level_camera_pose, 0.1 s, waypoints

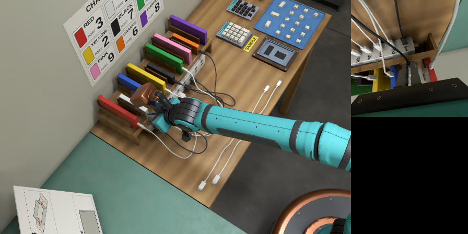R -146 1091 615, -58 71 40, -57 0 -82, 8. Camera 1199, -6 87 49, 100 6 0
R463773404442571540443500418008

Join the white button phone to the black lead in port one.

R463773404442571540443500418000
